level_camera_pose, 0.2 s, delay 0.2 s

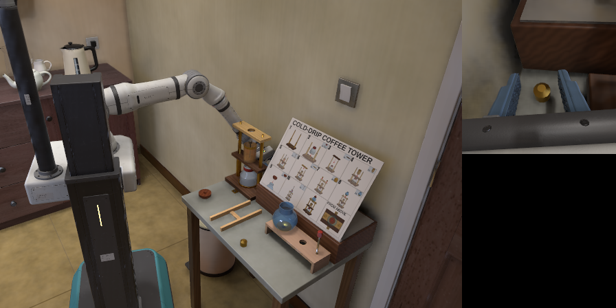R 229 872 1385, 63 50 -59, -68 0 -73, 45. Base. Camera 929, 1 49 87, 100 -3 0
R557718596563550441432500427045 B500500500

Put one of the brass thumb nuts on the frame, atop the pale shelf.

R558721596
